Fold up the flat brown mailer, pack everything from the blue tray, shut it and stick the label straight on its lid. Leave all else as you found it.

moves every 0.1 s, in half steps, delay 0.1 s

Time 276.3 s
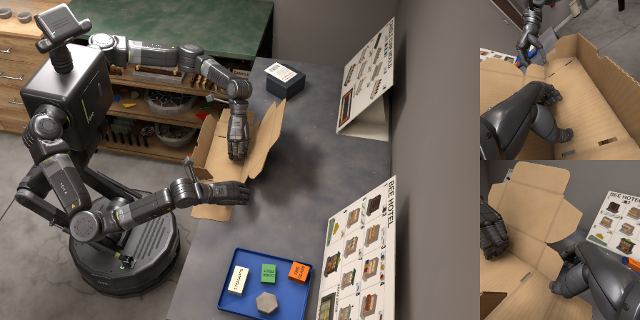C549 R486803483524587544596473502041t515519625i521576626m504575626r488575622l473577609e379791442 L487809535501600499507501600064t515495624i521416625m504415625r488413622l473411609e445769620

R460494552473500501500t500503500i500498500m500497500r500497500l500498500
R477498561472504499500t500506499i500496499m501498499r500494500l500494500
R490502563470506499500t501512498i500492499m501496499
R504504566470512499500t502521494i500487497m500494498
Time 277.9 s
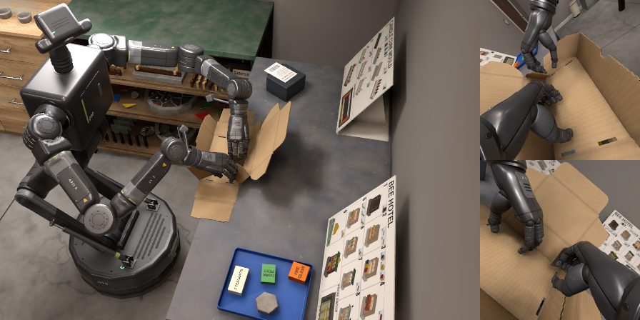C549 R479803502527596506596473501022t515530623i521566625m504568625r488569622l473571609e388792449 L487809536501600499507501600064t515495624i521416625m504414625r488413622l473411609e445769620

R532518536489516494500i500501500r500499500
R532516526495512495500t500499500i500501500
R522512514i500501500
R505502507500502498500i500502501
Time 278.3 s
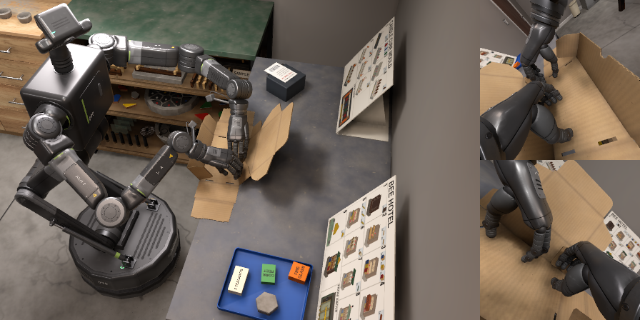C549 R485806508530595497595470494025t515527624i521566625m504568625r488568622l473570609e394794458 L487809536501600499507501600064t515494623i521415625m504414625r488413622l473411609e445769620

R481488505
R464478499500498502500t500496500i501505501m500503500r500504500l500504500
R472472466500488510500t500491500i501511500m500509500r500509500l500509500
R486472430501476518500i501512500e477454439
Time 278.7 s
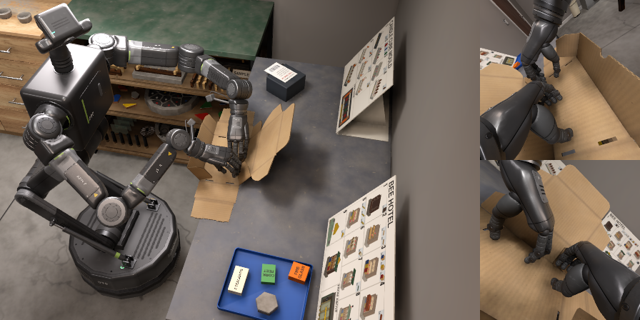C549 R482804509530595497595469494027t515526624i521568626m504568625r488568622l473571609e394795457 L487809536501600499507501600064t515494624i521415625m504414625r488413622l473411609e445769620

R489476415500464520500i500508500
R484482422499458516500i499501500
R475488438498452510500i499498500
R468492451499448504500
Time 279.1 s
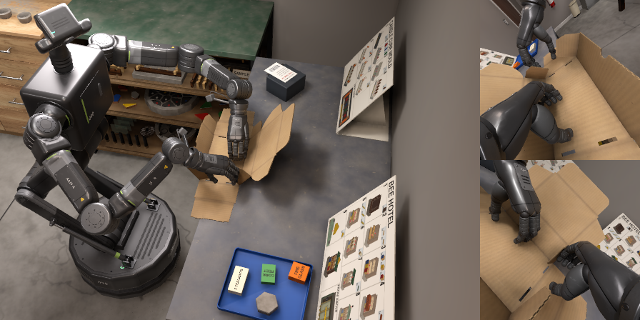C549 R477799492517598503596482521045t515518624i521578626m504577625r488577622l472579609e385784442 L487809536501600499507501600064t515495624i521416625m504414625r488413622l473411609e445769620

R463498457502448502500i500498500
R461500456502448500500
R461498456502446498500
R462500454503446496500
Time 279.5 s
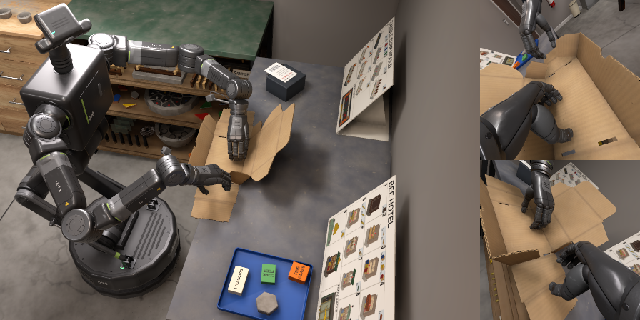C549 R470799484515599508584483551044t515517624i521576626m504577625r488577622l472579609e378782436 L487809536501600499507501600064t515495624i521416625m504414625r488413622l473411609e445769620

R462506450512450492500
R463514446521456486500
R466518443526460482500
R470524444530462479500
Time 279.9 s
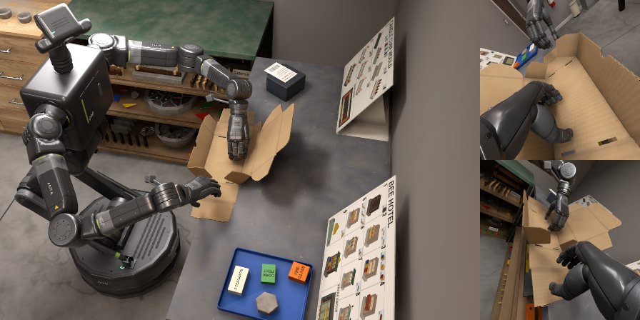C549 R462800474516596522560473575044t515517624i521576626m504577625r488577622l472579609e370783433 L487809536501600499507501600064t515495624i521416625m504414625r488413622l473411609e445769620

R478544455535468478500
R486564475536476480500
R506548521523488488500
R524514557
